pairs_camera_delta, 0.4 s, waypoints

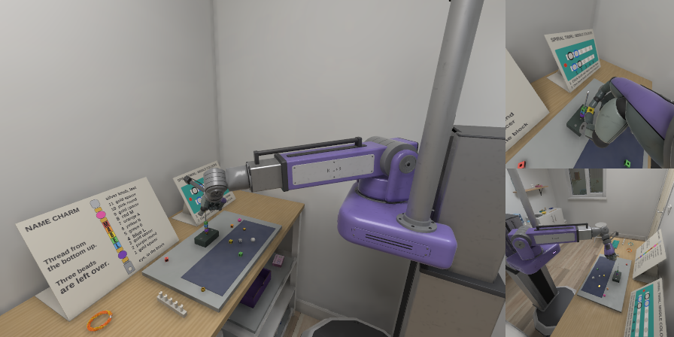R -184 164 890, -43 82 37, 24 -29 93, 0, tips 18 35 104, 19 59 104, 6 34 81, -8 30 72, -17 31 65. Camera 1398, 0 -95 -30

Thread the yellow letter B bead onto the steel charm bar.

position x=+4 y=-26 z=+37 rotation rx=+0.5 ry=+12.1 rz=+3.6 thumb thumb_x=+0 thumb_y=+1 thumb_z=-1 index index_x=+0 index_y=-2 index_z=-1 middle middle_x=+0 middle_y=+0 middle_z=+0 ring ring_x=+0 ring_y=+0 ring_z=-1 little little_x=+1 little_y=+0 little_z=+0
